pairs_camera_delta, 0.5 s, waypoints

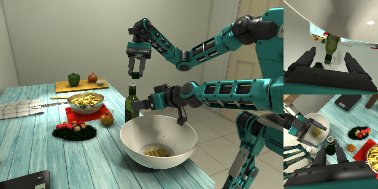R -24 -88 732, -14 96 -25, -98 -10 19, 32. L 10 25 680, -66 12 74, -70 27 -66, 94. Camera 418, 2 -94 -34

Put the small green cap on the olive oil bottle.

R: position x=-1 y=+0 z=-1 rotation rx=-0.1 ry=-0.2 rz=-0.1 grip=-32 | L: position x=-8 y=+6 z=+10 rotation rx=+0.7 ry=+1.6 rz=+4.7
